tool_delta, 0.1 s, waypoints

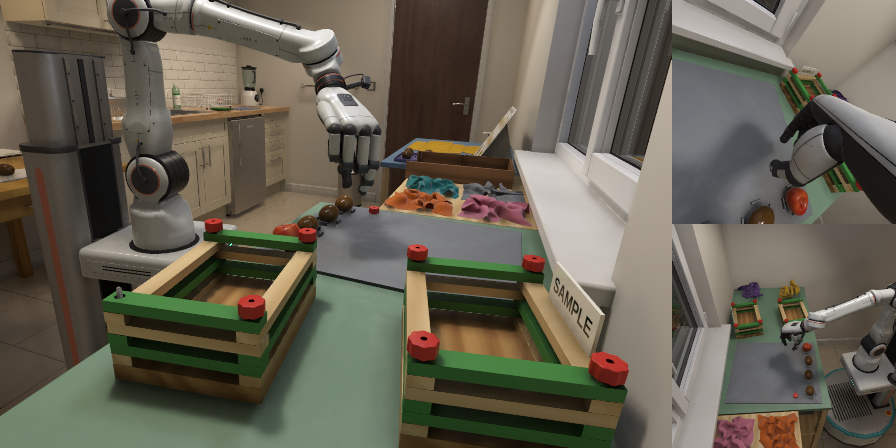R 47 197 854, 0 100 -1, 49 -1 -87, 22, tips 21 36 177, 22 97 178, 9 62 106, -14 57 94, -31 56 84. Base. Camera 347, 1 32 95, 100 -4 0

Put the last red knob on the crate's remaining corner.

R603396542501501481501t500500500i499500500m500500500r500500500l500500500 B500500500
